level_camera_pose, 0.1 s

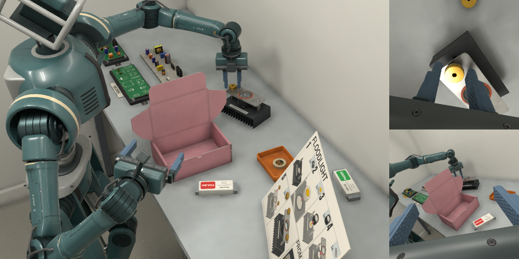R -149 874 1043, 31 12 94, 94 12 -33, 110. L 60 1160 1747, 0 100 -2, 100 0 -9, 35. Base. Camera 1267, -4 61 79, 100 7 0
R463718511531512594594512467110 L515790687500600498600500491035 B500500500

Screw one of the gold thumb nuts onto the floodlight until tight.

L515790687500600499593501537035
